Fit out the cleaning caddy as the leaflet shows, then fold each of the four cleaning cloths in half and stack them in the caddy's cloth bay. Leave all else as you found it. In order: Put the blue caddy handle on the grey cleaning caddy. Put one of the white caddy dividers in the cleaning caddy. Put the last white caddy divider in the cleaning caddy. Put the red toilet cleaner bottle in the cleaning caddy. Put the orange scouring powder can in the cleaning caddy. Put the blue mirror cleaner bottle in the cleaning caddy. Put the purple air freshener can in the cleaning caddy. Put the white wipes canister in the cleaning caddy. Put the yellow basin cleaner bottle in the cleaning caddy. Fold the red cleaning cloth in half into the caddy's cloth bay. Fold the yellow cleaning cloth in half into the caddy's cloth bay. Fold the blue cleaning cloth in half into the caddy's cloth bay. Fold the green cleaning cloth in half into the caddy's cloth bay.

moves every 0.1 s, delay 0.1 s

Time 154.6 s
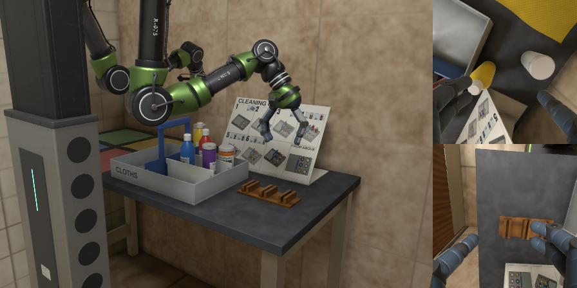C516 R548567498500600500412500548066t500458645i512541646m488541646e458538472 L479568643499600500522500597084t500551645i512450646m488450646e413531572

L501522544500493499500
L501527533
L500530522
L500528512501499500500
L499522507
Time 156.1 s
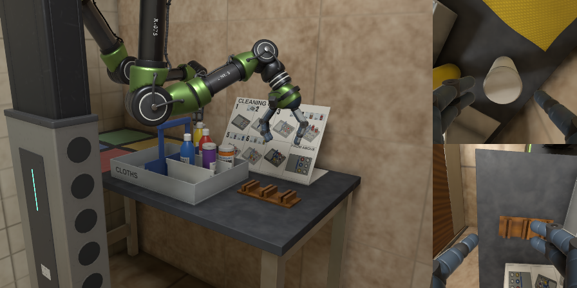C516 R548567499500600500412500548066t500458645i512541646m488541646e458538472 L480588660500600500514500599073t500545645i512455646m488455646e418526581

L499518499i500498500m500498500
L499515499
L499512499
L499508499
L499504500
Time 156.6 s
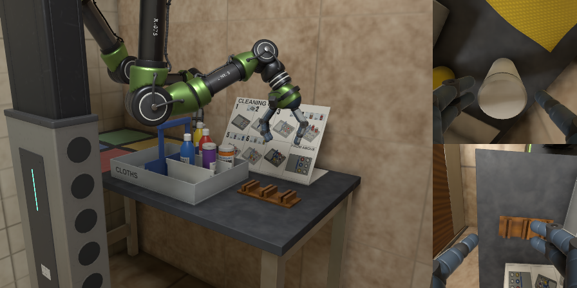C516 R548567499500600500412500548066t500458645i512541646m488541646e458538472 L480595660500600501514499599077t500548645i512453647m488453646e418525581

hold
L499500500
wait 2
Lt500494500i500505500m500505500
hold
Li500505500m500505500
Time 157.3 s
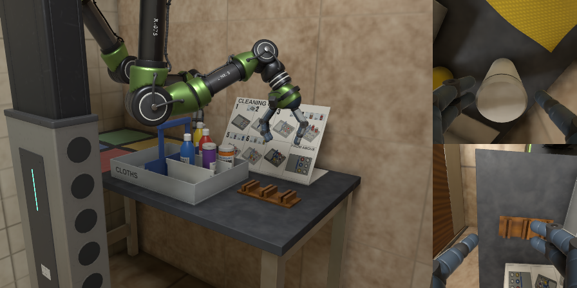C516 R548567498500600500412500548066t500458645i512541646m488541646e458538472 L480596661500600501514499599071t500544645i512456647m488456646e418525581

Lt500495500i500505500m500505500
Lt500495500i500505500m500505500
Lt500495500i500505500m500505500
Lt500495500i500505500m500505500
Lt500495500i500505500m500505500
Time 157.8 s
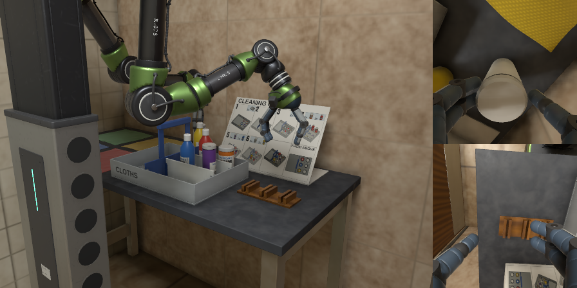C516 R548567498500600500412500548066t500458645i512541646m488541646e458538472 L480596661500600501514499599059t500538645i512462647m488462646e418525581

Lt500495500i500505500m500505500
Lt500495500i500505500m500505500
Li500503500m500503500
Lt500487497i500510498m500510498
Lt500478494i500517496m500517497
Lt500476493i500519496m500519496
Lt500476493i500521496m500521496
Li500521495
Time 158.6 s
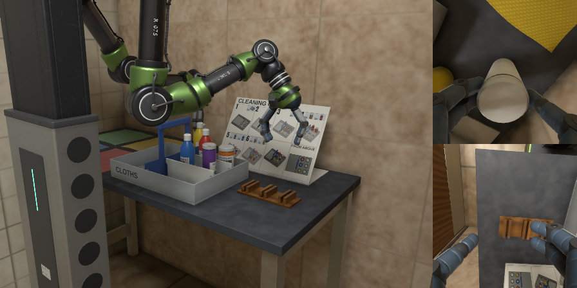C516 R548567499500600500412500548066t500458645i512541646m488541646e458538472 L480596661500600501514499599049t500532645i512466647m488466646e418525581

hold
Li500520495
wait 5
L499493499
L499486499
L499476499
L500468499
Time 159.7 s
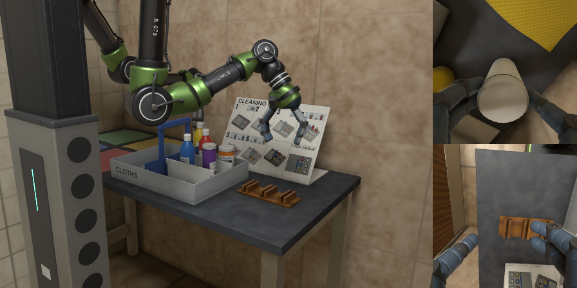C516 R548567499500600500412500548066t500458645i512541646m488541646e458538472 L480594661500600501515499599049t500533645i512466647m488466647e418525581

L499458499
L499451499
L499446498
L499445495499501500500
L498446490
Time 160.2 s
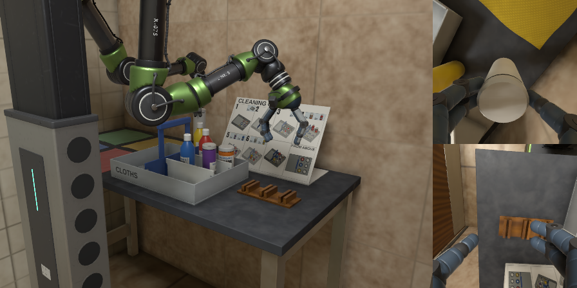C516 R548567499500600500412500548066t500458645i512541646m488541646e458538472 L480573660501600501515499599049t500533645i512466647m488466647e417526580

L497447485499502500500
L497449480499503500500
L497450477
L497452473500504501500
L497456470500504501500
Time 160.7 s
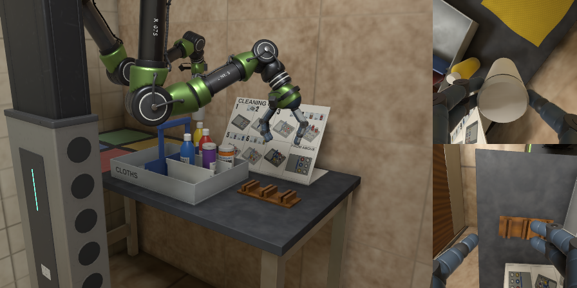C516 R548567499500600500412500548066t500458645i512541646m488541646e458538472 L480554654501600500518500598049t500533645i512466647m488466647e417526579

L497464464499505501500
L498473457499505500500
L498480451499506500500
L498485448500506500500
L498486446500506501500
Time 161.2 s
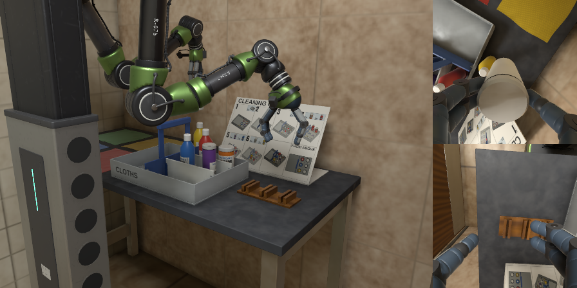C516 R548567499500600500412500548066t500458645i512541646m488541646e458538472 L479541635501600500526500597049t500533645i512466647m488466647e416530572

L499487446499506501500
L499488445499506500500
L499488446499506500500
L498491446500507500500
L498493445500507500500
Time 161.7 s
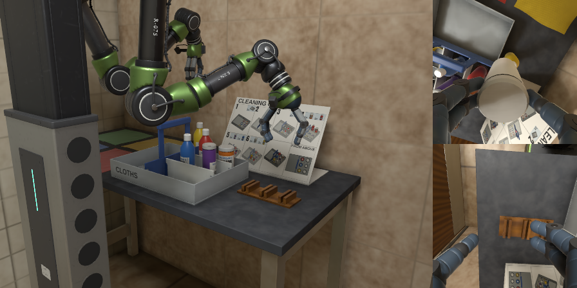C516 R548567498500600500412500548066t500458645i512541646m488541646e458538472 L479536613500600500534500594049t500532645i512466647m488466647e413533562

L498497445499507500500
L498499445499507500500
L499500445499507500500
L499500444499507500500
L499500445499507500500
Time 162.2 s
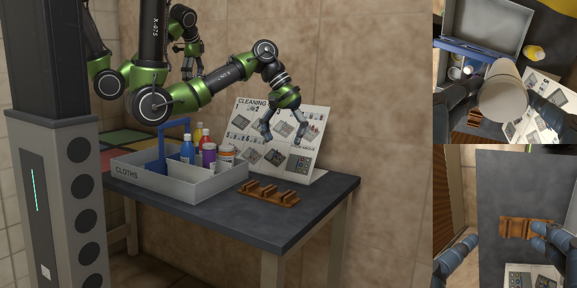C516 R548567498500600500412500548066t500458645i512541646m488541646e458538472 L479536592500600500543500590049t500532645i512466647m488466647e409535555

L498501445499507500500
L498504446500507500500
L497507446500507500500
L498512447500506500500
L497515447499505500500
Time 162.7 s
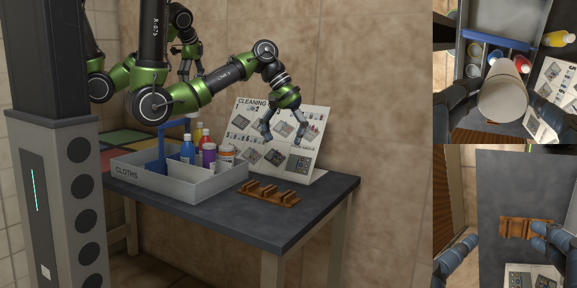C516 R548567498500600500412500548066t500458645i512541646m488541646e458538472 L479538567500600500552499585049t500532645i512466647m488466647e403537547

L498517448499505500500
L498518448499505500500
L498518449499505500500
L498519449499505500500
L497520450499505500500
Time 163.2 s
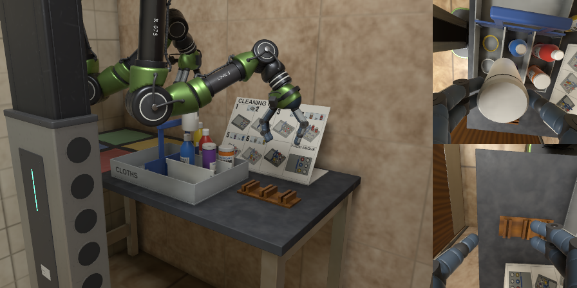C516 R548567498500600500412500548066t500458645i512541646m488541646e459539472 L479546546500600500558500581049t500532645i512466647m488466647e398538543

L497522453500505500500
L497527461
L498534472500503500500
L498543484
L498549493499501500500
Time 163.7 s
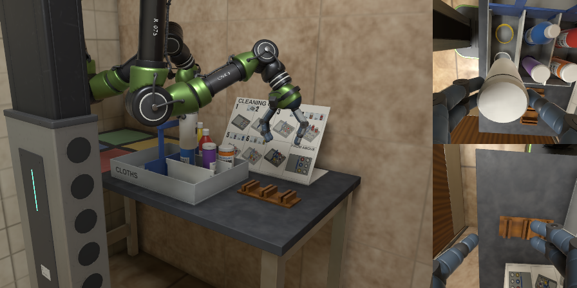C516 R548567498500600500412500548066t500458645i512541646m488541646e459539472 L479556531500600501562500578049t500532645i512466647m488466647e395539542

L498552498
L498553500
L498548500
L498541500
L499531500
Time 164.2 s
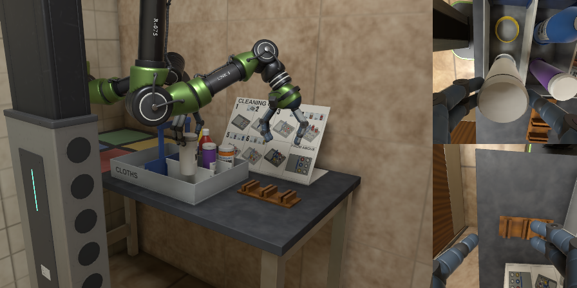C516 R548567498500600500412500548066t500458645i512541646m488541646e459539472 L479580530499600500562501578049t500532645i512466647m488466647e388539544

L499523500
L499514500
hold
hold
Lt500477494m500521495
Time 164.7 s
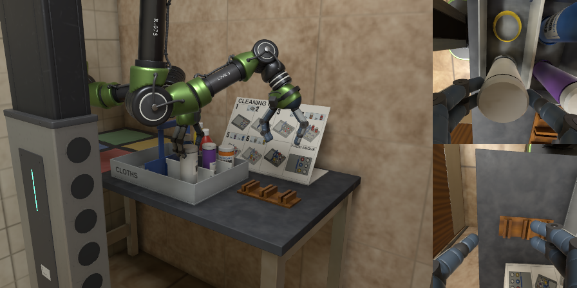C516 R548567498500600500412500548066t500458645i512541646m488541646e459538472 L479586531500600500562500578049t500533645i512466647m488466647e387539545

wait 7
L499500500
L499502500
L499504500
L499505500
L499506500
L499506500
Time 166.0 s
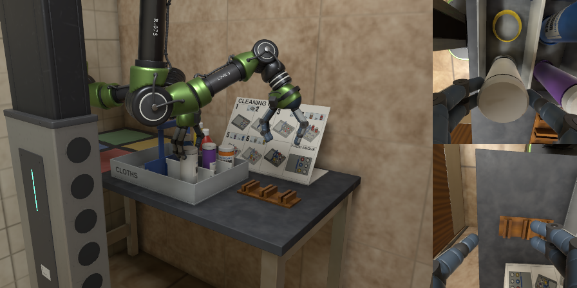C516 R548567498500600500412500548066t500458645i512541646m488541646e459538472 L479587531500600500562500578049t500533645i512466647m488466647e387539545

L499507500
L499507500
L499507500
L498506500
L499506499
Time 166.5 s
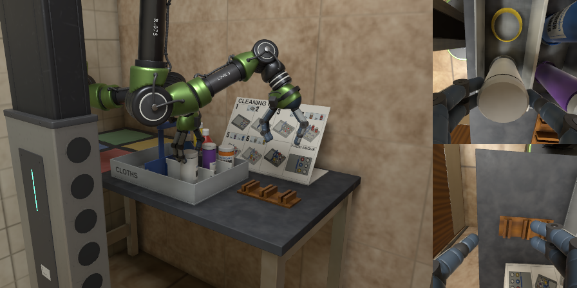C516 R548567498500600500412500548066t500458645i512541646m488541646e459538472 L479591531500600500562500578049t500533645i512466647m488466647e386539545

L499506499
L499506499
L499507500
L498507500
L498507500
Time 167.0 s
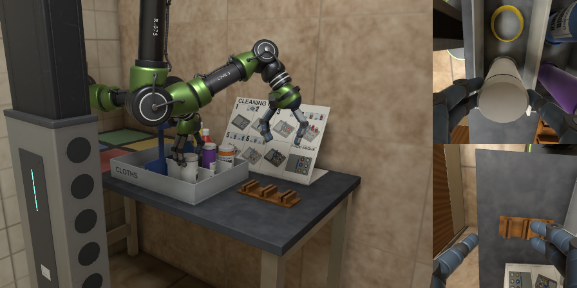C516 R548567498500600500412500548066t500458645i512541646m488541646e459538472 L479594531500600500562500578049t500533645i512466647m488466647e386539545

L499506500
L499499500
hold
hold
hold
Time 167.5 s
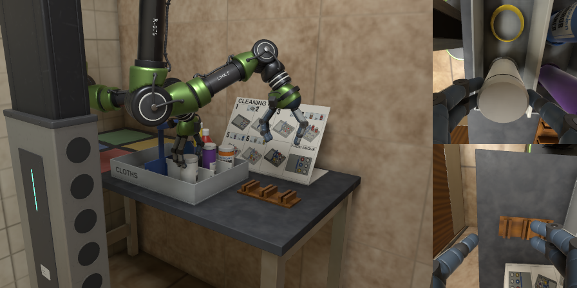C516 R548567498500600500412500548066t500458645i512541646m488541646e459539472 L479594531500600500562500578049t500533645i512466647m488466647e386539545

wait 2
Lt500482496i500516497m500517496
Lt500493499i500506499m500507499
Lt500501500i500499500m500499500
Lt500502500i500498500m500498500
Lt500503500i500497500m500497500
Lt500503500i500496500m500496500
Lt500509500i500492500m500492500
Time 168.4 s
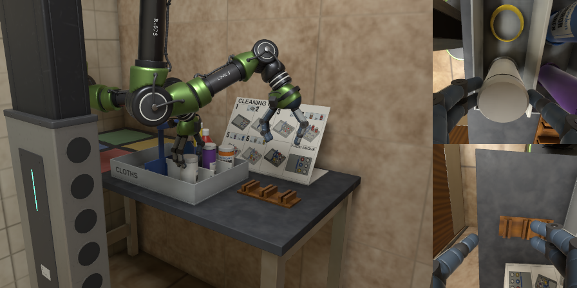C516 R548567498500600500412500548066t500458645i512541646m488541646e459538472 L479594531500600500562500578055t500536645i512463647m488463647e386539545

hold
Li500496500m500496500
Lm500499500
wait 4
L499500500
hold
hold
L498491500
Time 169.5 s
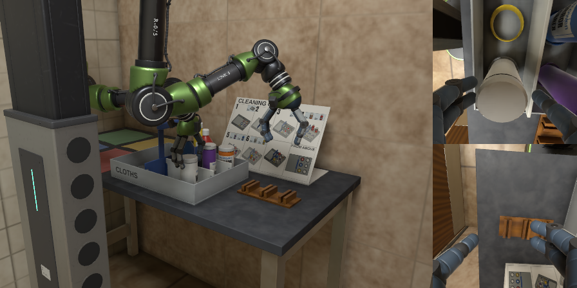C516 R548567498500600500412500548066t500458645i512541646m488541646e459538472 L479594531500600500562500578070t500544645i512457647m488457647e386539545

L498480500
L499464500
L499453500
L499447501
L498447505
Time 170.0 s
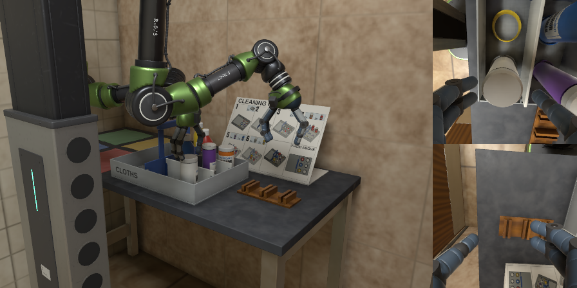C516 R548567498500600500412500548066t500458645i512541646m488541646e459538472 L479585531500600500562500578070t500544645i512457647m488457647e387539545

L498455517500498500500
L499465530500496500500
L499475543500495500500
L499480550501494500500
L499483554501494500500
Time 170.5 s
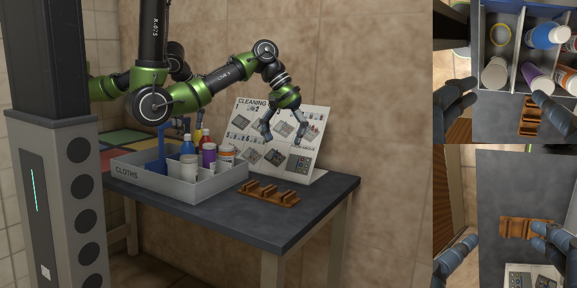C516 R548567498500600500412500548066t500458645i512541646m488541646e459538472 L479567541500600499559501581070t500544645i512457647m488457647e389539545

L499484554501493500500
L499484555501493500500
L500486555501493500500
L500490555501493500500
L501494556501493500500
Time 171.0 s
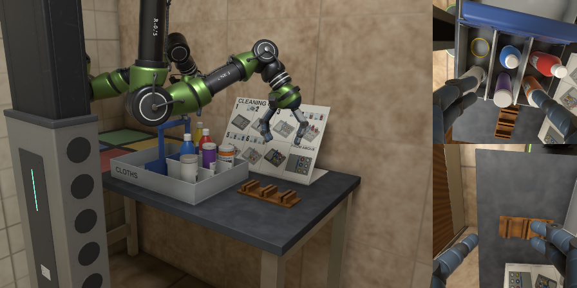C516 R548567498500600500412500548066t500458645i512541646m488541646e459538472 L479561562500600499552501585070t500544645i512457647m488457647e390539546

L501497556501493500500
L502498557501492500500
L502499557501492500500
L502499557501492499500
L502501556501492499500
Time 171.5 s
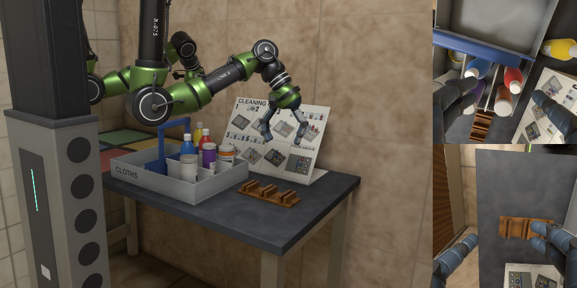C516 R548567498500600500412500548066t500458645i512541646m488541646e459538472 L480559585500600499543501591070t500544645i512457647m488457647e396538549

L502503556501492499500
L502507555501492500500
L502511555501491500500
L503514553501491500500
L502517549500491500500
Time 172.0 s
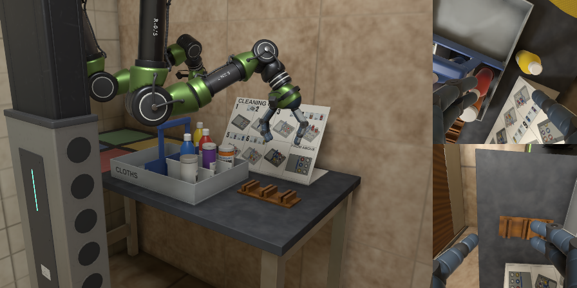C516 R548567498500600500412500548066t500458645i512541646m488541646e458538472 L481562611500600500530500595070t500544645i512457647m488457647e405536557

L502522537
L500526523501496499500
L499526510
L499521503
L499513500
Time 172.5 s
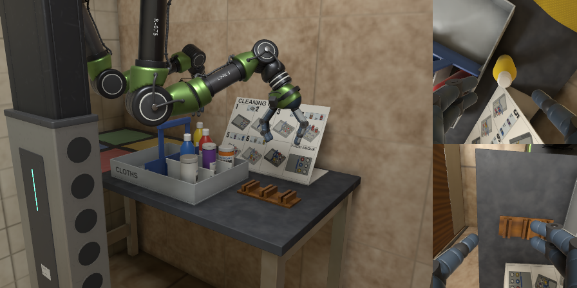C516 R548567499500600500412500548066t500458645i512541646m488541646e458538472 L482571623500600500523500597070t500544645i512457647m488457647e407535561

L499506499500500500500
hold
hold
hold
hold
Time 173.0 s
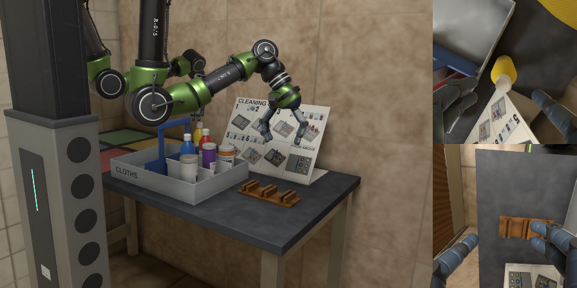C516 R548567499500600500412500548066t500458645i512541646m488541646e458538472 L482574624500600500523500597070t500544645i512457647m488457647e407535561

L499502499t500491501i500508500m500508500
L499505500t500487501i500512500m500512500
L500510500t500488500i500512500m500512500
L501512500t500497500i500503500m500503500
L500514500t500488497i500510498m500510498
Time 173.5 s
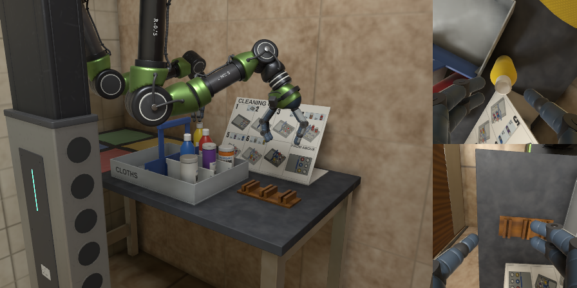C516 R548567498500600500412500548066t500458645i512541646m488541646e458538472 L482576624500600500523500597048t500533646i512467647m488467647e406535561

L500515500t500497499i500503499m500502499
L499514500t500488497i500509498m500509498
L499512499t500503501i500499501m500499501
L499509499m500499501
L499506499
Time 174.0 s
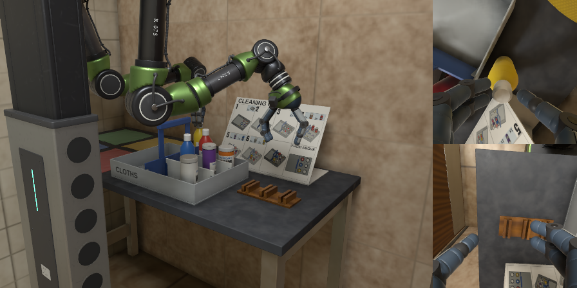C516 R548567498500600500412500548066t500458645i512541646m488541646e458538472 L483583624500600500523500597038t500527645i512472646m488472646e406535560

hold
hold
L499500500
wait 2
Lt500496500i500505500m500505500
hold
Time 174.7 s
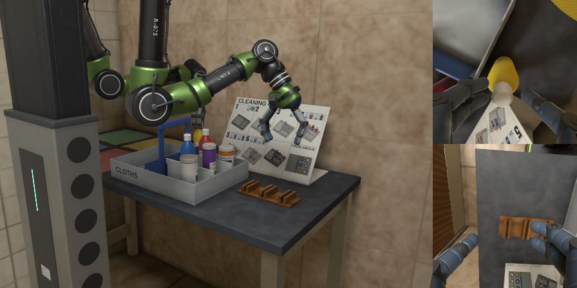C516 R548567498500600500412500548066t500458645i512541646m488541646e458538472 L483584624500600500523500597040t500529645i512472647m488472647e406535560

Lt500496500i500505500
Lt500496500i500505500m500505500
Lt500496500i500505500m500505500
Lt500496500i500505500m500505500
Lt500496500i500505500m500505500
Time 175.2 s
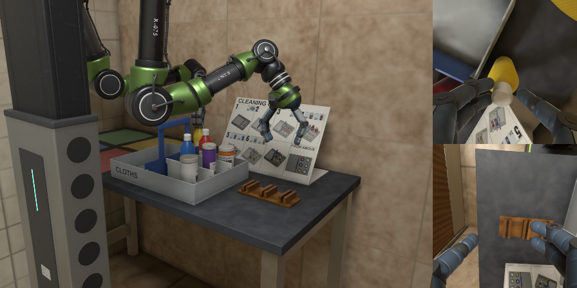C516 R548567498500600500412500548066t500458645i512541646m488541646e458538472 L483584624500600500523500597027t500523645i512479647m488479646e406535560

Lt500496500i500505500m500505500
Lt500496500i500505500m500505500
Lt500496500i500505500m500505500
Lt500497499i500503499m500503499
Lt500488495i500509496m500509496
Lt500480491i500516493m500515493
Lt500478490i500517493m500517493
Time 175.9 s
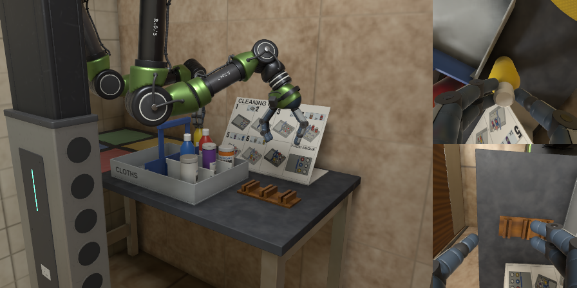C516 R548567498500600500412500548066t500458645i512541646m488541646e458538472 L483584624500600500523500597017t500519645i512484647m488484647e406535560

Li500517493m500517493
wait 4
L499498500
hold
hold
hold
L499498499
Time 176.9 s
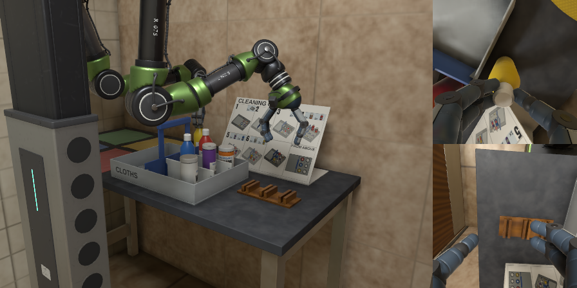C516 R548567499500600500412500548066t500458645i512541646m488541646e458538472 L483584624500600500523500597015t500517644i512485646m488484646e406535560

hold
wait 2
L499492499
L499485499
L499474499
L499466500i500514494m500519492
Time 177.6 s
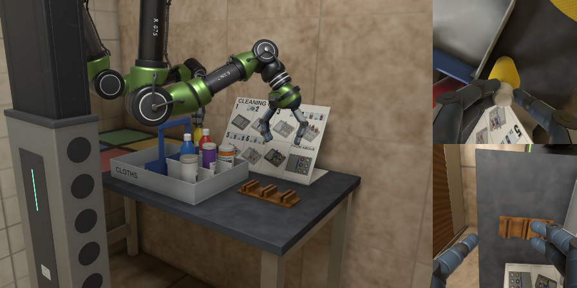C516 R548567499500600500412500548066t500458645i512541646m488541646e458538472 L483581624500600500523500597014t500517644i512487645m488483646e406535560

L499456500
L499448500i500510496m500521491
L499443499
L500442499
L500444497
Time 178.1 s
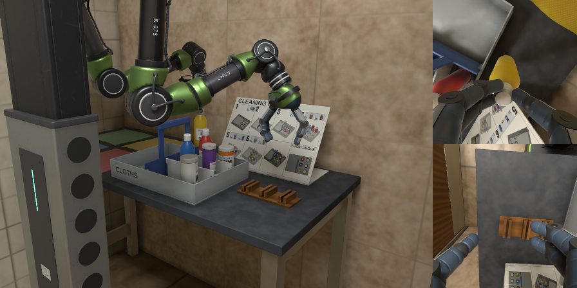C516 R548567498500600500412500548066t500458645i512541646m488541646e458538472 L483565624500600500523500597013t500517644i512490645m488482647e409534562

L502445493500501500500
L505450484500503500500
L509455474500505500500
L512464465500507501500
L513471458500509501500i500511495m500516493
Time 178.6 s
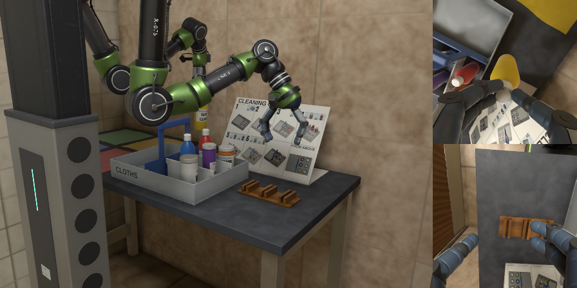C516 R548567499500600500412500548066t500458645i512541646m488541646e458538472 L485542618501600500527499596000t500505640i512494643m488494642e417531564

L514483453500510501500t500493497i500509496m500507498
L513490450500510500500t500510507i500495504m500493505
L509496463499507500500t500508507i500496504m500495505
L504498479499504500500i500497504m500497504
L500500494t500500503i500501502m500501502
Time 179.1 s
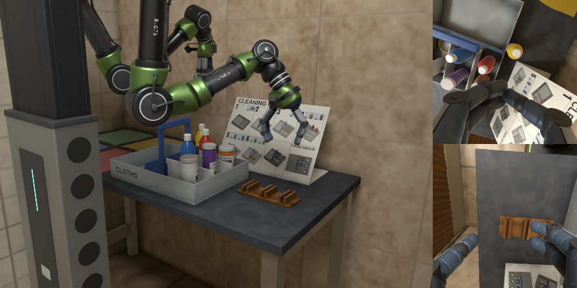C516 R548567498500600500412500548066t500458645i512541646m488541646e458538472 L491536601500600501538499592000t500509644i512493646m488492646e419531559

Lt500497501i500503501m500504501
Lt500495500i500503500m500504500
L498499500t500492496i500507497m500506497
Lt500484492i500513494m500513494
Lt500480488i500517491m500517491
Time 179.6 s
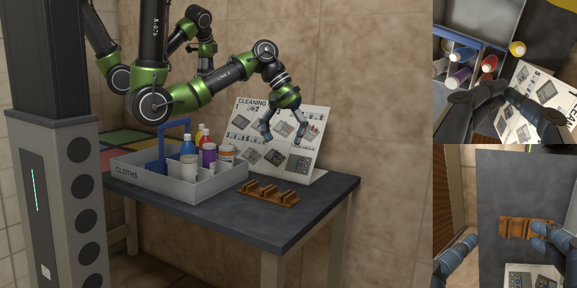C516 R548567499500600500412500548066t500458645i512541646m488541646e458538472 L491536600500600500539500592000t500506645i512496647m488496647e419531559

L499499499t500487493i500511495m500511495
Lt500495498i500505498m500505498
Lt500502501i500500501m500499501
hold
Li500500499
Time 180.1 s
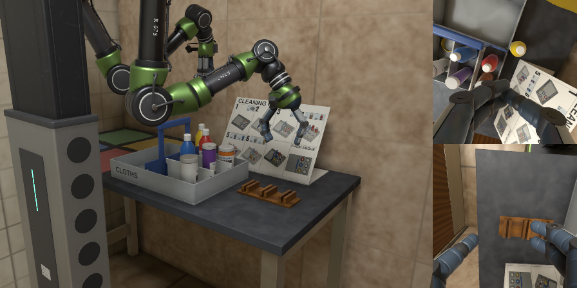C516 R548567498500600500412500548066t500458645i512541646m488541646e458538472 L491536600500600500539500592000t500505644i512497646m488497646e419531559

Li500500499
hold
Li500501500
hold
L498500500
hold
hold
L498500499
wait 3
L498503503500499500500t500500499i500500499m500499500
L496508506500498500500t500509501i500491501m500490501
L494515510500497500500t500521501i500476501m500476501
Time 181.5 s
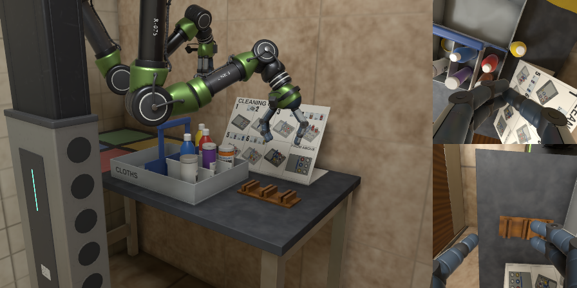C516 R548567498500600500412500548066t500458645i512541646m488541646e458538472 L491536600500600500539500592000t500505644i512497646m488496646e419531559

L493520512500496500500t500525502i500472501m500473501
L493523514500495499500t500523501i500477500m500477500
L493524515500495499500t500514500i500486499
L492525516501495500500
L493525516501495500500
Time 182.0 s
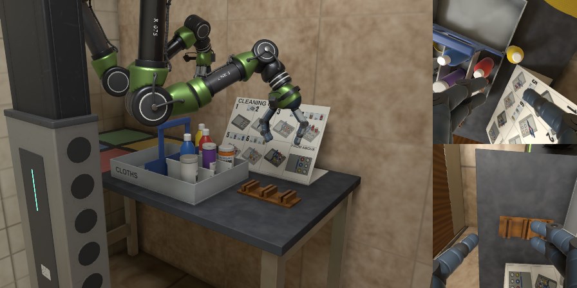C516 R548567498500600500412500548066t500458645i512541646m488541646e458538472 L488545606500600500533500594049t500534646i512468647m488467647e415533559

L492525515501495500500
L493525515500495499500
L493525514500495499500
L494525512500494499500
L494526510500494500500
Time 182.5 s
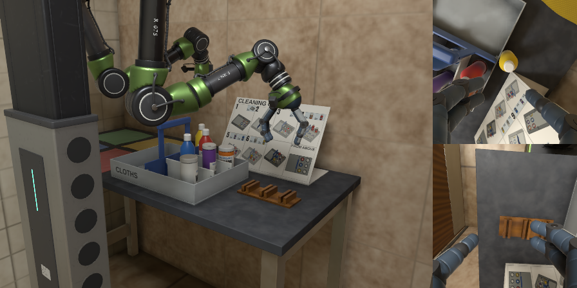C516 R548567498500600500412500548066t500458645i512541646m488541646e458538472 L486556612500600500526500597052t500536646i512466646m488466647e411534559

L496527507500495500500
L496529505500495500500
L497529504501495500500
L498526502501495500500
L498522501
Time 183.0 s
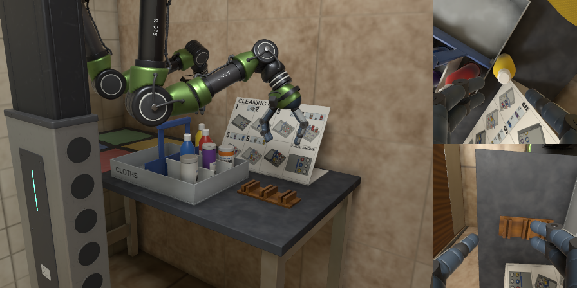C516 R548567498500600500412500548066t500458645i512541646m488541646e458538472 L485569615500600500518500598052t500536646i512466646m488466647e408535559

L499517500500497500500
L498513500
hold
L499503500
hold
